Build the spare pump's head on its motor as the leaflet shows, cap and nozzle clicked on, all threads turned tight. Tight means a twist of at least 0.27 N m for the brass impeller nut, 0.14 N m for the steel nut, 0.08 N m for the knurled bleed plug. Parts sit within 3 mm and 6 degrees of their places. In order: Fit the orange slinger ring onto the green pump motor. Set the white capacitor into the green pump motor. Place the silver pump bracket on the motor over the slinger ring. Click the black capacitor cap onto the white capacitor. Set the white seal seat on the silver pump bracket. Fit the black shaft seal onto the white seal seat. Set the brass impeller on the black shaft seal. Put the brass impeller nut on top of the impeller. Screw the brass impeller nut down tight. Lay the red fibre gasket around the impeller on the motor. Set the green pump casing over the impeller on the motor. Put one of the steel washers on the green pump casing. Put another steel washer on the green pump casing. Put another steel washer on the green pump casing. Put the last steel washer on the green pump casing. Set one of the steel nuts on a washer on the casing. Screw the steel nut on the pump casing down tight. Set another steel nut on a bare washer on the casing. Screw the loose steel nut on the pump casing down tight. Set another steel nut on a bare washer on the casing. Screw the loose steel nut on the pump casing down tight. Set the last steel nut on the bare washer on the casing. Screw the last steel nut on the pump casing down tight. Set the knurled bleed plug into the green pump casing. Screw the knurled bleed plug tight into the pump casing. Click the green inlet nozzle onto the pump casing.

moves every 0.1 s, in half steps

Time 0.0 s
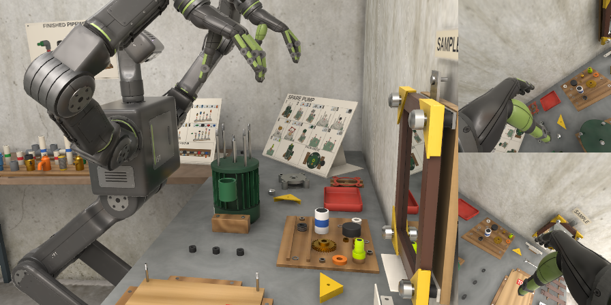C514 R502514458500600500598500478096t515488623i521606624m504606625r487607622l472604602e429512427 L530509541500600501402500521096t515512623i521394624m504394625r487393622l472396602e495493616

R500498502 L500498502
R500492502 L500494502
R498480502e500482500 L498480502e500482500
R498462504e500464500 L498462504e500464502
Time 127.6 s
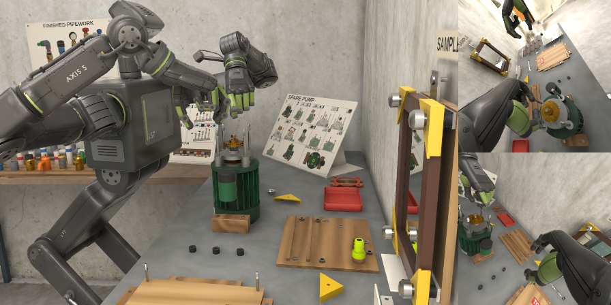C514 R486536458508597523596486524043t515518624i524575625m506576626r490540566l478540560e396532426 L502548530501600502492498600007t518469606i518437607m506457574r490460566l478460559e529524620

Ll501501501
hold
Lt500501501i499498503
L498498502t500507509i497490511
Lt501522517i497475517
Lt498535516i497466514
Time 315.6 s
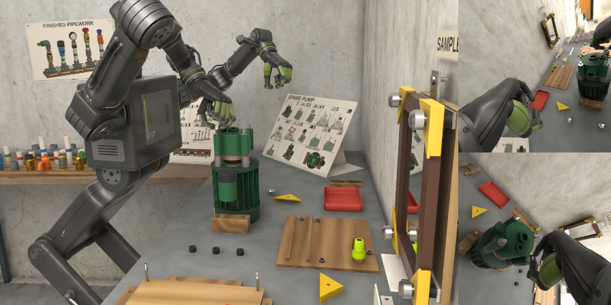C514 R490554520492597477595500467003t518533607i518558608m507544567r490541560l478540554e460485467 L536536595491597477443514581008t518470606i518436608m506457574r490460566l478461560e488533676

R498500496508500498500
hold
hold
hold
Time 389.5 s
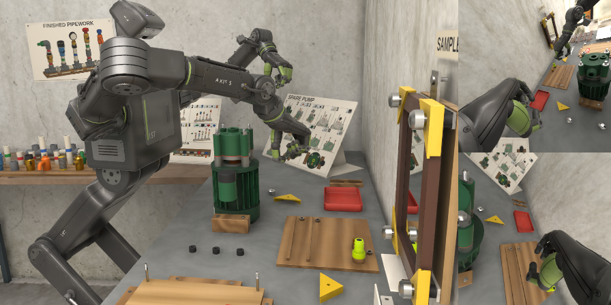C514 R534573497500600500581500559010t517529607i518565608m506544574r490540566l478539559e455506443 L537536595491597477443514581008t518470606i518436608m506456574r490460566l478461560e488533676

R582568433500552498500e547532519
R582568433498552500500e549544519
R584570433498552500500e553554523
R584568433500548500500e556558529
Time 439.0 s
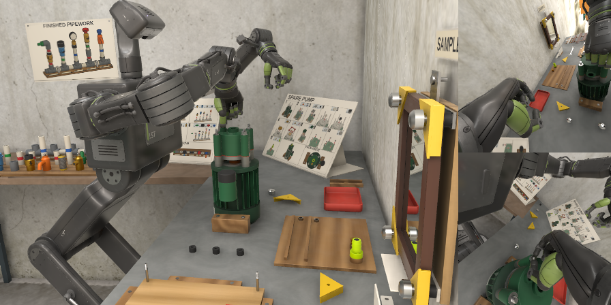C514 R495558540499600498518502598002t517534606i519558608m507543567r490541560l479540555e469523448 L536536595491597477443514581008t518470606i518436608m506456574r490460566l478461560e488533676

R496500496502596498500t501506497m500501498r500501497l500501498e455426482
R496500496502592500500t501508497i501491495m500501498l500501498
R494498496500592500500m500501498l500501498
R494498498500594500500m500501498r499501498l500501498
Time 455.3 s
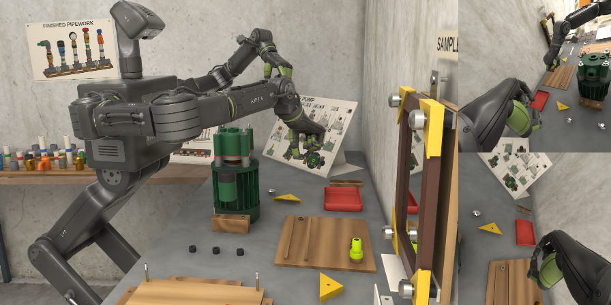C514 R547574517505600492575501566003t517534606i519558608m507545563r490542556l478542551e473530451 L536536595491597477443514581008t518470606i518436608m506456574r490460566l478461560e488533676

R463384520492564494500
R448398529492568496500
R426422540490570499500
R408450547490566499500e506410570
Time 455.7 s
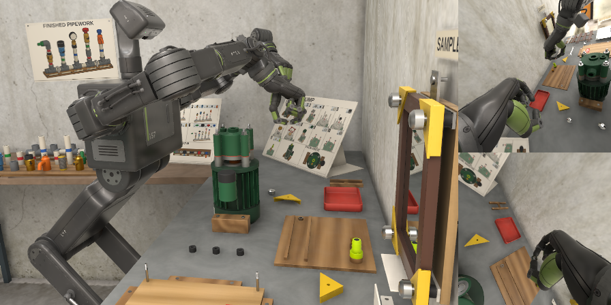C514 R537553522503598482598501522003t517534606i519558608m507545563r490542556l478542551e473510459 L537536595491597477443514581008t518470606i518436608m506456574r490460566l478461560e488533676

R397478554490558501500e508422576
R399498550492548502500
R414506541494536502500
R438512529496524502500
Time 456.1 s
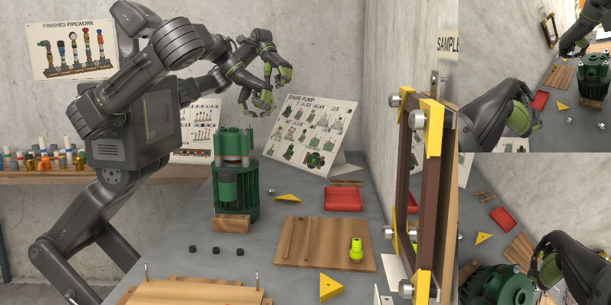C514 R517550533498597476599499486003t517534606i519558608m507545563r490542556l478542551e474497473 L536536595491597477443514581008t518470606i518436608m506456574r490460566l478461560e488533676

R465518516
R484518505500504504500
hold
R498502500500500502500
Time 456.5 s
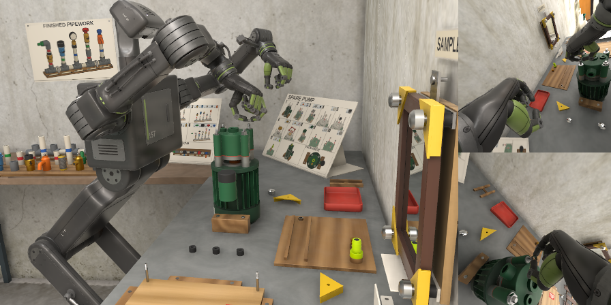C514 R512553535495597475598500480003t517534606i519558608m507545563r490542556l478542551e476497476 L536536595491597477443514581008t518470606i518436608m506456574r490460566l478461560e488533676

hold
hold
hold
hold
R498500500
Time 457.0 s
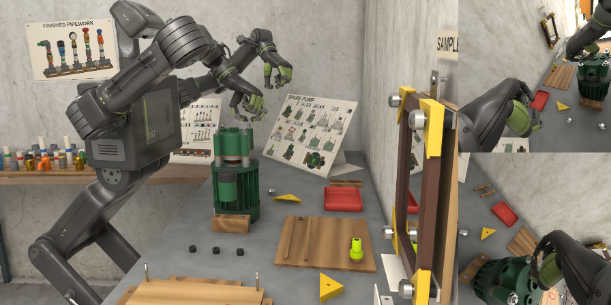C514 R512553535495597475598501481003t517534606i519558608m507545563r490542556l478542551e476497477 L536536595491597477443514581008t518470606i518436608m506456574r490460566l478461560e488533676

R498502500
R498504500
R498504498
hold
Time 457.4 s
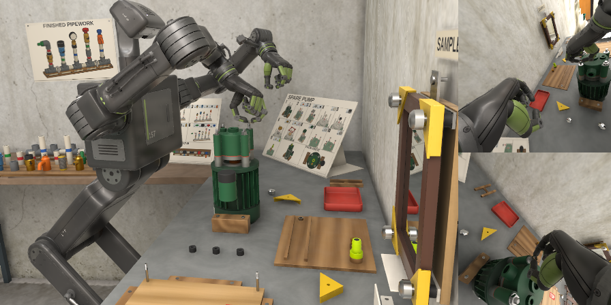C514 R512554536495597475598501481003t517534606i519558608m507545563r490542556l478542551e476497477 L536536595491597477443514581008t518470606i518436608m506456574r490460566l478461560e488533676

R498500496
hold
R496500496
R496500496502500498500
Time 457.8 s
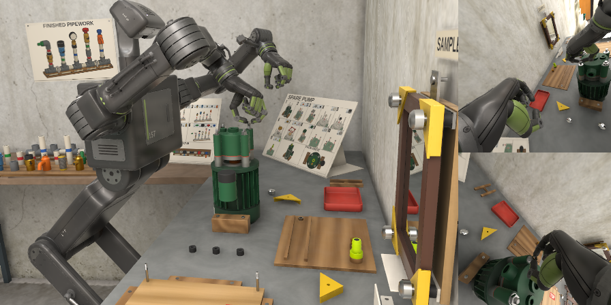C514 R512554535495597475598501481003t517534606i519558608m507545563r490542556l478542551e476497476 L536536595491597477443514581008t518470606i518436608m506456574r490460566l478461560e488533676

R498500496506500498500
R498500496516500497500
R498500494524500497500
R498500494526500495500
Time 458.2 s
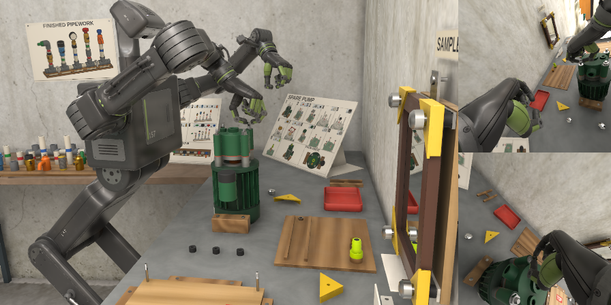C514 R512555535497599485598500481003t517534606i519558608m507545563r490542556l478542551e475500471 L536536595491597477443514581008t518470606i518436608m506456574r490460566l478461560e488533676

R498502496522500495500
R496502498518500497500
R496502500512500499500e493506484
R498500498
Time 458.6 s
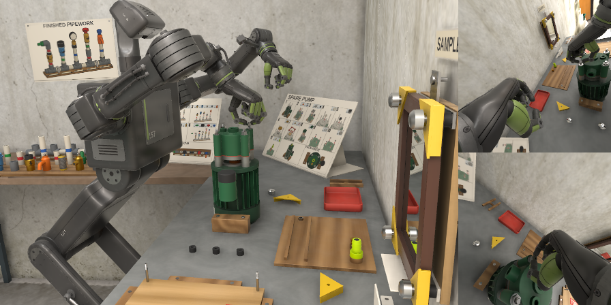C514 R512556535499600499598501481003t517534606i519558608m507545563r490542556l478542551e473503465 L537536595491597477443514581008t518470606i518436608m506456574r490460566l478461560e488533676

R498498498
hold
hold
R498500498
R498504498502502498500
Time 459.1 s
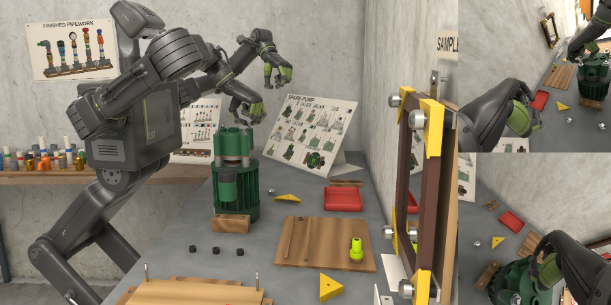C514 R512556535499600499598500481003t517534606i519558608m507545563r490542556l478542551e473503465 L536536595491597477443514581008t518470606i518436608m506456574r490460566l478461560e488533676

R498504500
R498502500500500500500
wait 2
R498502498
hold
R498502498
R498504498
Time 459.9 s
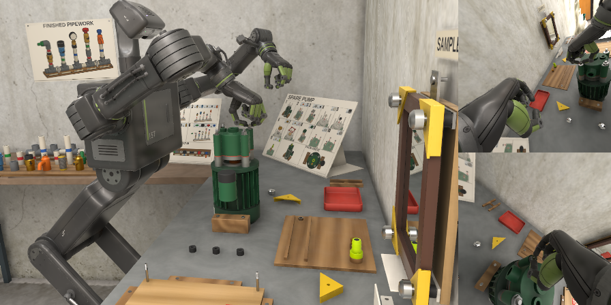C514 R512557535500600499598500480002t517534606i519558608m507545563r490542556l478542551e473503464 L536536595491597477443514581008t518470606i518436608m506456574r490460566l478461560e488533676

hold
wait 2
R496500498500548500500t501505498i501492495r500501500
R494500500500596502500t501506498e519450595
R494500502498618502500e503424622
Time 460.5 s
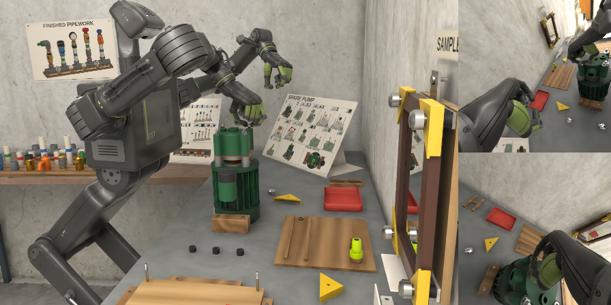C514 R512557535499600500586501449003t518534606i518558607m507545563r490543556l478542551e476499473 L536536595491597477443514581008t518470606i518436608m506456574r490460566l478461560e488533676

R494498502498622500500
R494498502498620500500
R496498500500612500500t501504499i501494497
R496498500500572500500t500501500i500498499
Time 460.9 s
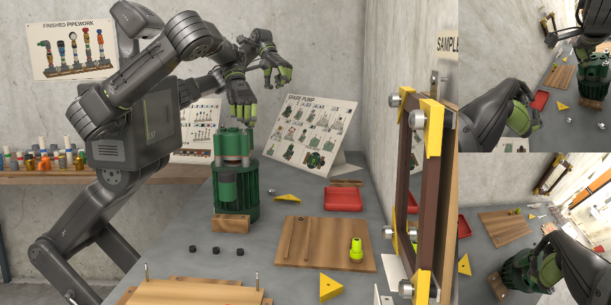C514 R511557536499600499517500401002t517534606i518558608m507545563r490543556l478542551e478493493 L536536595491597477443514581008t518470606i518436608m506456574r490460566l478461560e488533676

Rt500499500i500501500
Rt500496500i500503500
R498500498
hold
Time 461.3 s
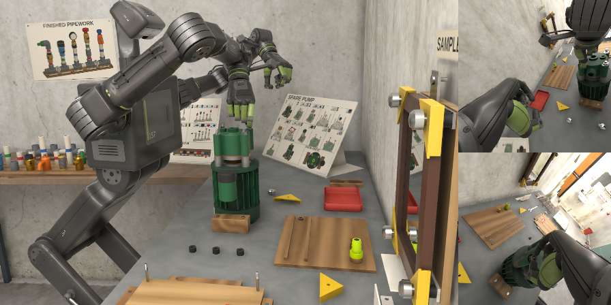C514 R511557536499600499506499400007t517531606i518560608m507545563r490543556l478542551e479494495 L536536595491597477443514581008t518470606i518436608m506456574r490460566l478461560e488533676

Rt500499500i499502500m500499504r500499502l500499501
R498498498500492500500t500501500m500498507r500498506l501498505
R498498496500452500500t500501500m500498507r500499505l500498504
R500496496500408498500i500501500m500500506r500499503l501498504e479480451
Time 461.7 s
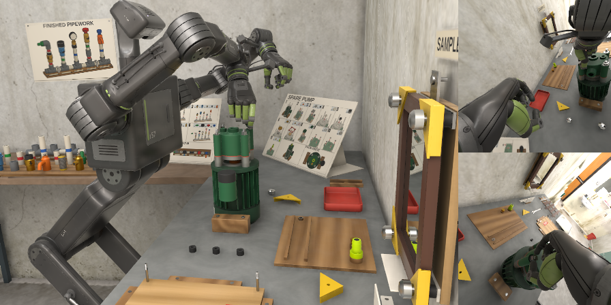C514 R512557536499600499520499402007t517531606i518562608m507543569r490541560l478540554e478494493 L537536595491597477443514581008t518470606i518436608m506456574r490460566l478461560e488533676

R500496496502386498500m500500505r500500502l500499504e464470434
R498498496500380500500m500500502r500500502l501499504
R498498496500378500500m500500502r500500502l500501503
R500498498500382500500r500500502l501500502
